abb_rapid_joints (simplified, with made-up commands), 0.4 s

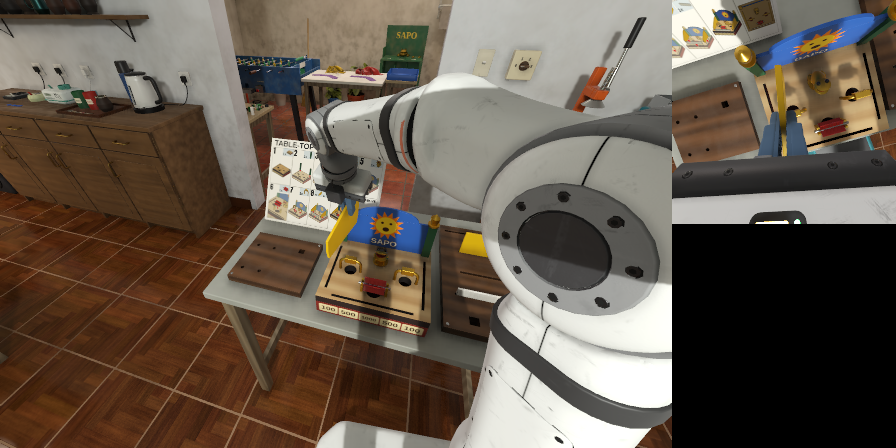R joints -33 6 101 -18 62 58, 505 215 242, 32 -11 -94, -32 -95 0, 5. Torso joints 365. Base. Camera 8 164 603, 76 12 -63, 16 -99 0
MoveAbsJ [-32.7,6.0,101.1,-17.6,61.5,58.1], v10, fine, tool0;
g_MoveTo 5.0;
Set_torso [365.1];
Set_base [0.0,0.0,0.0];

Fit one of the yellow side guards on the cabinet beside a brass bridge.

MoveAbsJ [-33.3,12.4,106.8,-17.8,47.5,52.5], v300, fine, tool0;
g_MoveTo 0.4;
Set_base [0.1,0.0,0.0];
